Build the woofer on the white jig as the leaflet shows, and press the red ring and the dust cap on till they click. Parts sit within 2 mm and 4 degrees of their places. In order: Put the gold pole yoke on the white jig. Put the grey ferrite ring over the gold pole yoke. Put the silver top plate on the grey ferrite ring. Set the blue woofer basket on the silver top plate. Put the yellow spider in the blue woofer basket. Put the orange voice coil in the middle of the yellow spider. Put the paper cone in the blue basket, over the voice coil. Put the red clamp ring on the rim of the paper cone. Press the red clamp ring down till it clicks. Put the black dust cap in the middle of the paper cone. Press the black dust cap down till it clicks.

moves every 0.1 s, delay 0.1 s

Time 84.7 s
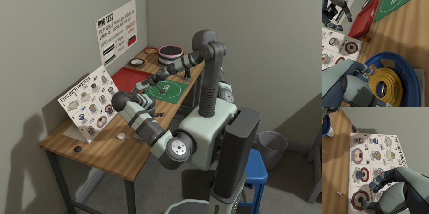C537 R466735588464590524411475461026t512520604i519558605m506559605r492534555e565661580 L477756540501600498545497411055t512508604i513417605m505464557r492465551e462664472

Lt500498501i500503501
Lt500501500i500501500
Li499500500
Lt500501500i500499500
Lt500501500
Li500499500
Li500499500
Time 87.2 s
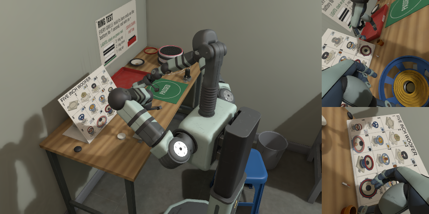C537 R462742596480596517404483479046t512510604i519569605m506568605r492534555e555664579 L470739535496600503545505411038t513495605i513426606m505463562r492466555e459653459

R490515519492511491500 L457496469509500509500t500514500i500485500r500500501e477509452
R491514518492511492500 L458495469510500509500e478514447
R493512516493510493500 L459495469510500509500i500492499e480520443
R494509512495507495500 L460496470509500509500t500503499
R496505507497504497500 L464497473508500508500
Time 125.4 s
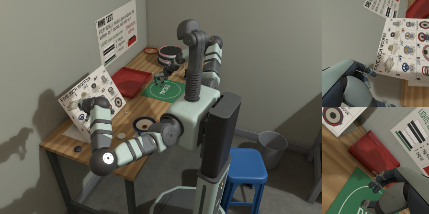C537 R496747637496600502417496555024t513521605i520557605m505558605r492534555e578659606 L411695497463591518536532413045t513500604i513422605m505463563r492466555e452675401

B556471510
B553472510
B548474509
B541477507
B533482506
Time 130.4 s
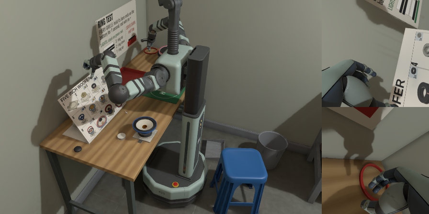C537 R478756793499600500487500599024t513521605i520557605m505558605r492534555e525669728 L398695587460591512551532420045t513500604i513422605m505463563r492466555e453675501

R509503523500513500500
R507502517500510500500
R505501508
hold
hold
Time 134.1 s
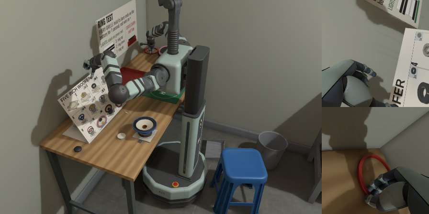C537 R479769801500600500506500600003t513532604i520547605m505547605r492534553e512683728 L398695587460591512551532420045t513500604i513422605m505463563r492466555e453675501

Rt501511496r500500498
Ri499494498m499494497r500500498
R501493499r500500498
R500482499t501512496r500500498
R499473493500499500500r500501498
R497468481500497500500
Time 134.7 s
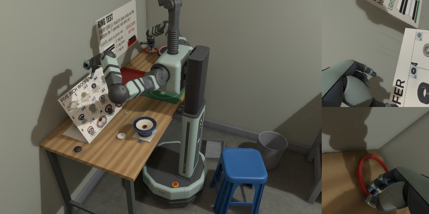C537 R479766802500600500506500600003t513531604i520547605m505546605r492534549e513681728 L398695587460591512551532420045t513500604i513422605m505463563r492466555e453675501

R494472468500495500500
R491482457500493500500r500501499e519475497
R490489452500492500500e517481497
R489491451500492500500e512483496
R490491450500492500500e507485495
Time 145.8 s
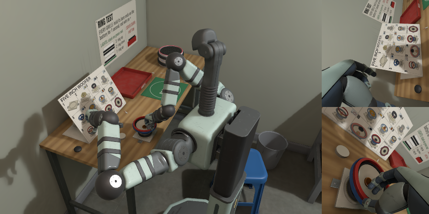C537 R486746527496599509444490582018t513524604i520555605m505555606r492534555e519646526 L426695474463591520533532411045t513500604i513422605m505463563r492466555e462675379

R501486501
R501493500
hold
hold
hold
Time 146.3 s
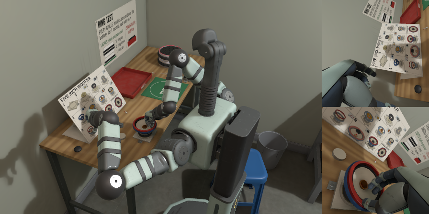C537 R486742527496599509444490582018t513524604i520555605m505555606r492534556e522643527 L426695474463591520533533411045t513500604i513422605m505463563r492466555e462675379

Rt512504500i501511501m500505501r500500501
Rt532518494i502531498m500523504r500499513
Rt541534481i502553486m500549498r497521540
Rt530545468i501550478m498559485r494564539
Rt503548463i500532479m498545480r494582513
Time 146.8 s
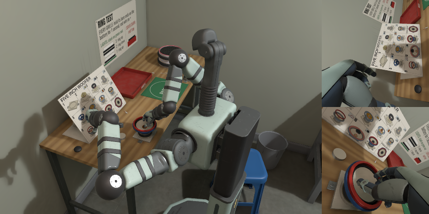C537 R486742527496599509444490582035t551547594i523598600m506591608r490541586e522643527 L426695474463591520533533411045t513500604i513422605m505463563r492466555e462675379

Rt494531475r497563489
Ri499502498m499509492
Rt497501500i497491509m499499501r500508493
Rt496490507i492466522m499467515r500484509
Rt490478511i493441521m500427505r503441511
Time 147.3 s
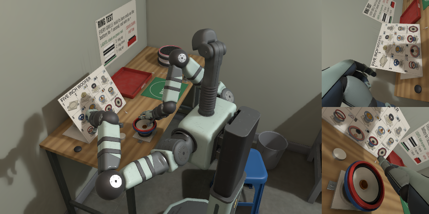C537 R486742527496599509444490582020t551585564i520612590m503622592r486617587e522643527 L426695474463591520533533411045t513500604i513422605m505463563r492466555e462675379

Rt481467508i496436510m502422473r506421482
Rt473462497i499459501m503450458r505440461
Rt480475494i500481497r503476461
Rt488485496i500495499
Ri501496499m500499496r500500493
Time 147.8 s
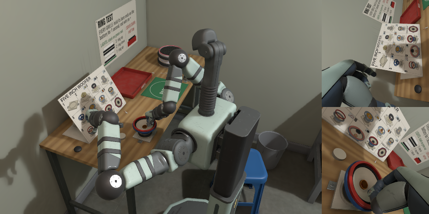C537 R486742527496599509444490582000t523541569i514545606m505537565r491534560e522643527 L426695474463591520533533411045t513500604i513422605m505463563r492466555e462675379

Rt497498499i501497499 Li500499500
Ri500497499 Lt513492501i501492498m500500504r500500501
Rt499498499 Lt538471495i503479493m499493525r500501513
Ri500499500 Lt547450481i506470486m498457542r497479540
Lt530436466i508469480m499420525r494435539
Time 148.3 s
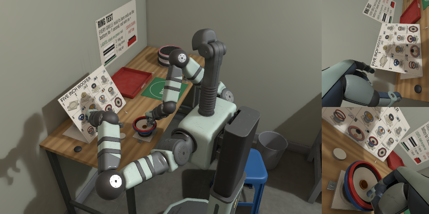C537 R486742527496599509444490582000t518538567i514541605m505536562r491534556e522643527 L426695474463591520533533411037t540483604i515407601m504461580r492468565e462675379

Lt499439462i507479483m500421498r494418514
Li504489490r497437488
Lt484481488i501497497r499473485
Lt493497500i497509509m500499499r500492493
Lt496511508i492533522m499535515r501516509
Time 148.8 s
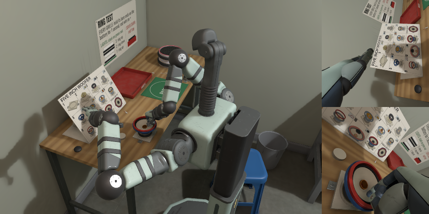C537 R486742527496599509444490582000t518537567i514540605m505536562r491534556e522643527 L426695474463591520533533411023t550414563i522381583m504376590r485383587e462675379

Lt492524512i493559523m500574503r503559511
Lt482534507i496567511m502578471r506579482
Lt474536497i499545501m502548461r505560460
Lt481526494i500522497r503524461
Lt488515495i500505499
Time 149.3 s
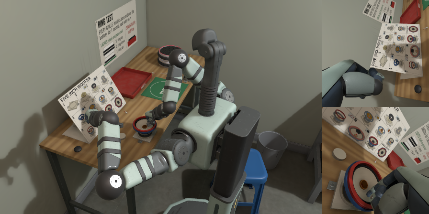C537 R486742527496599509444490582000t518537567i514540605m505536562r491534556e522643527 L426695474463591520533533411000t527452571i514454606m505462570r491465567e462675379

Lt495504497i500502500m500501495r500500493
L502500501t498502499i500502499m500500496
R502499502500496501500 L506504506500504499500t498502500i501503499m500500497
R502499505500491502500 L510509512500508498500
R503500508500486502500 L514514518499512498500t499501500i500502499
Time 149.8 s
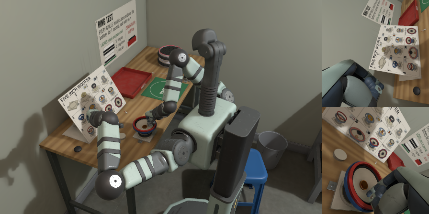C537 R486742527495599509440489580000t518537567i514540605m505536562r491534556e522643528 L427696475465591521530532410000t518462568i515459605m505463563r491466555e462675379

R503500509500483503500 L518518522499515497500i500501500
R504500509500482503500 L520520525499516496500i500501500
R504499509500482503500 L519520525500517496500
R504499509500482504500e516506539 L519521525500517496500i499500500
R503500509500482504500e521511547 L519520525500517497500i500499500
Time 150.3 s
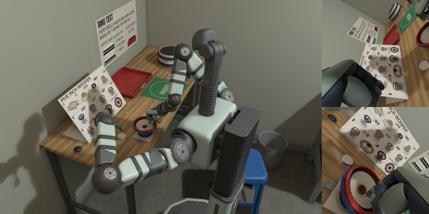C537 R487742532487599507419486557000t518537567i514540605m505536562r491534556e527642540 L436707488478593528505530405000t518463568i515460604m505463563r491466555e459674383

R502500508500482503500e527520557 L519519524499516497500
R501499506500483502500e533544574 L517518522499515497500
R501499506500484502500e541574583 L517517522500514497500
R503500510500484503500e553587571 L517518523500514496500i500499500
R506500513501484504500e561567547 L518518523499515496500
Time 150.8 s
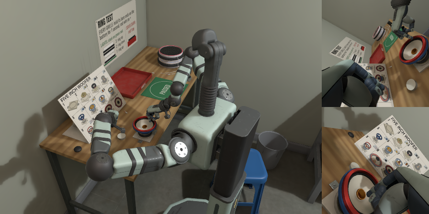C537 R487742535482598501406482528000t518537567i514540605m505536562r491534556e543661574 L446717501492595531479529407000t518463568i515462604m505463563r491466555e452671394

R506499511501483503500e562546528 L518519523499516497500i500499500
R504498508501481503500e558534516 L519520524500517497500i500499500
R502499509501481504500 L519521525500517496500
R502499509500481504500 L519521525500517496500i500499500
R502499510500480504500 L519521525500517496500
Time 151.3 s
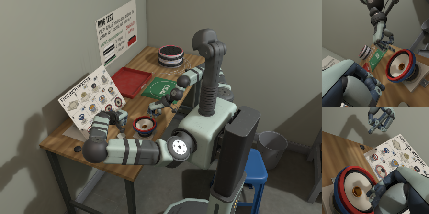C537 R489742541477597495403476496000t518537567i514540605m505536562r491534556e574686589 L456729515508595529453530417000t518463568i515462604m505463563r491466555e445671412

R502499509501480504500 L519521525499516496500i499500500
R502499508501481503500 L518520524499516497500
R503500508501481503500 L516517521500515497500i500499501
R503500508500481503500 L513514517500511497500i500498501
R502500508500482503500 L509509511500507498500
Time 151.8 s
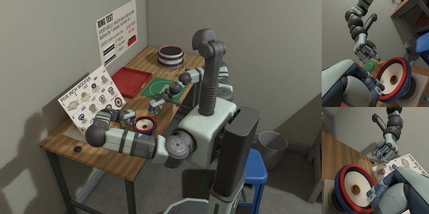C537 R490742546474596486412471462000t518537567i514540605m505536562r491534556e587691589 L465740528523595523432532434000t518463568i515462604m505463563r491466555e442676435

R502499508500482503500 L504504504
R502499507500483503500 L501500499500501500500
R501499504501487502500 L500499498
R501500502501491501500
hold
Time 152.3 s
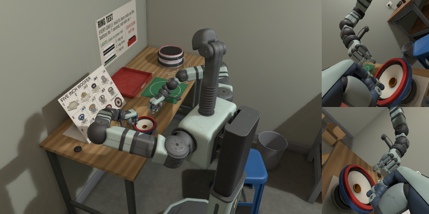C537 R490742550475594479428467439000t518537567i514540605m505536562r491534556e586691589 L467741530525594522429533437000t518463568i515460605m505463563r491466555e442678440

R500499500
hold
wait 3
R500500498
R500500497
hold
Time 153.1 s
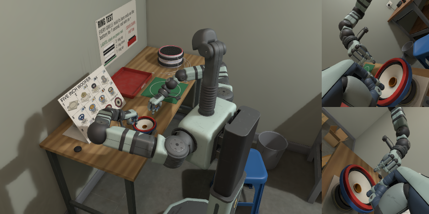C537 R490742551475594478430467437000t518537567i514540605m505536562r491534556e586690589 L467741530525594522430533437000t518463568i515460605m505463563r491466555e442678440

hold
hold
R500508499 L500507497
R499515499 L499513496
R499515499 L499513497
R499510499 L500509498
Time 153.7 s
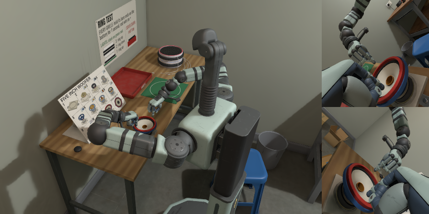C537 R490745550475594478430467437000t518537567i514540605m505536562r491534556e585692589 L466744529525594522430533437000t518463568i515460605m505463563r491466555e442679441

R500504499
L501500499
R501499499
hold
R501500499 L500500499
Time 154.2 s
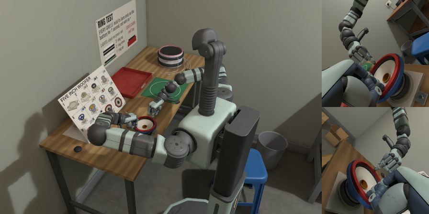C537 R490748550475594478430467437000t518537567i514540605m505536562r491534556e584692589 L466747529525594522430533437000t518463568i515460605m505463563r491466555e442680441

R501503499 L500503499
R500505499 L501505498
R500505499 L501506498
R501506499499500499500 L500508498i499499500
R501507500 L500509498
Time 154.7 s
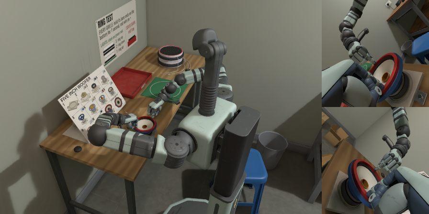C537 R490749550474594478430467437000t518537567i515540605m505536562r491534556e584693589 L466748529525594523429533438000t518463568i515460604m505463563r491466555e442681441

R501509500500500499500 L500509498
L500509498
R501509499 L499510498
hold
R501509500
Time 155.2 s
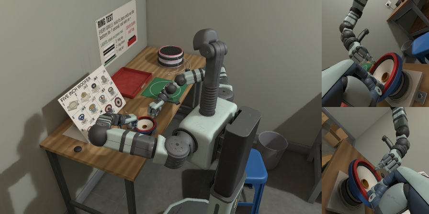C537 R490750550474594478430466437000t518537567i515540605m505536562r491534556e583693589 L466748529525594523429534438000t518463568i515461604m505463563r491466555e442681442

L500510498
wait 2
R501506500 L499507498
R501503500 L499504498
R501500500i500501500 L500501498i499498501
R501498499 L500499498
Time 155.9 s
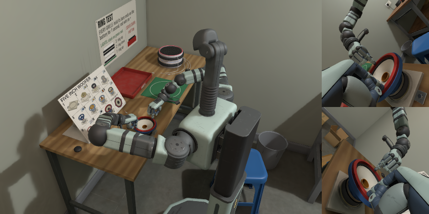C537 R490749550475594478430467437000t518537567i514540605m505536562r491534556e583693589 L466748529525594522429533438000t518463568i515461604m505463563r491466555e442681442

R501495499 L500496499i499497501
R501491499i499502501 L500492499
R502484500i499502501 L500484498i500499500
R504477502 L498477495i500501500
R512473509 L489474488i500502500
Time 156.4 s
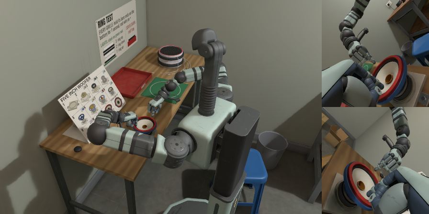C537 R490744551475594478429467437000t518537568i514541605m505536562r491534556e585691589 L466743529525594522429533437000t518463568i514458605m505463563r491466555e442679440

R520474515 L480474482
R520480516 L480480482
R516487513 L484487485
R509493508 L490493491
hold
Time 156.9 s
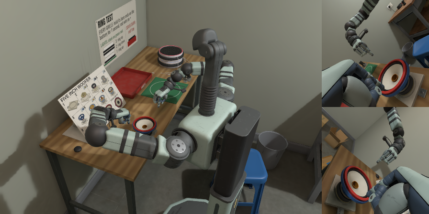C537 R498734558475594478429467437000t518537568i514540605m505536562r491534556e595688587 L457732521525594522430533437000t518463568i515461604m505463563r491466555e442672432

hold
hold
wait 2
Lt500500501i500496501
Lt499501513i499484504m500499510
Lt497515531i501468504m499491527
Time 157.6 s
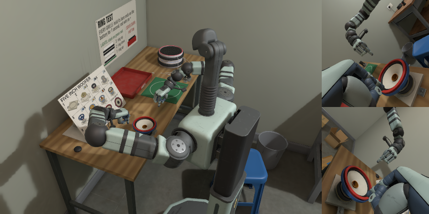C537 R499733559475594478430467437000t518537568i514540605m505536562r491534556e595688587 L457732521525594522430533437000t518463568i515460605m505463563r491466555e443672432

Lt496538534i503460501m499467539
Lt497543522i504465497m500456531
Lt498533506i505479496m501461514
Lt499516498m501475502
Lm501488499
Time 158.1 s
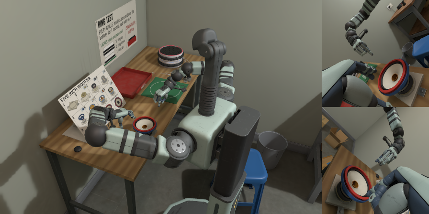C537 R499733559475594478430467437000t518537568i514540605m505536562r491534556e595688587 L457732521525594522429533437078t513506604i519413605m505419606r491466555e443672432

hold
hold
L496489498500497500500t500493501i500503501m500504500
L491480497499494500500t500489501i500507501m500508500
L484483496498490500500t500487501i500510501m500510500
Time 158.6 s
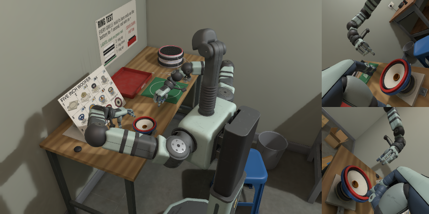C537 R499734559475594478429467437000t518537568i514540605m505536562r491534556e595688587 L455729521524594522432533435081t513506604i520413605m505413605r491466555e443671431

L477491495496485501500t500495500i500510500m500510500
L472496494496482501500t500495500i500504500m500505500
L472499494496482500500i500504500m500505500e500502489
L472500494496482500500t500493500i500502500e500502492
R501499499 L473500494495482500500t501478498i499510500m500510499r500500498e500501494
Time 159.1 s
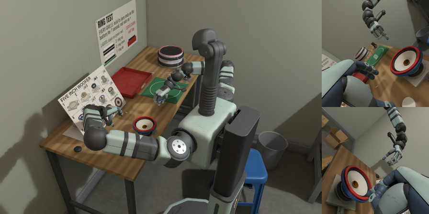C537 R499734559475594478429467437000t518537568i514540605m505536562r491534556e595688587 L442726519517596522454528416058t513495605i520424606m505425605r491466555e444669424

L472499494495482501500t500501500i500501500m500501500r501500500
L472499495496482501500i500499500r500500501
L473499495496482501500r500500501
L473500495496482500500
L472500495495482500500
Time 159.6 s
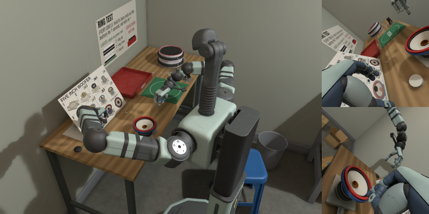C537 R499733559475594478430467437000t518537568i514540605m505536562r491534556e595688587 L426726516510598518485520403055t513494605i520426606m505427605r492466556e444668421

L472499495495482501500
L472499495496482501500
L473500495496482501500
L473500495496482501500
L473500495496482501500
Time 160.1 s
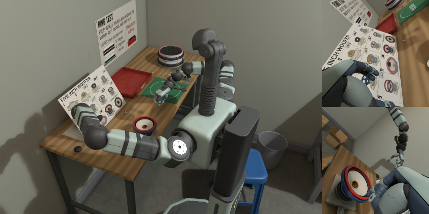C537 R499733559475594478429467437000t518537568i514540605m505536562r491534556e595688587 L410726513504599513519512403056t513495605i520426606m505427605r492466556e445666423

L473502495495482500500
L472505495495482500500
L472510495496482501500
L473516495496482501500
L475527495496483501500
